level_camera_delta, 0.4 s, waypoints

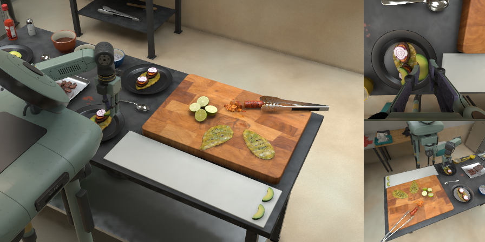R -262 1123 1358, 0 100 0, 87 0 -49, 20. Base. Camera 1228, 1 66 75, 100 -1 0

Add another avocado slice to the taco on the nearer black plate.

R460524545500508500499 B500500500
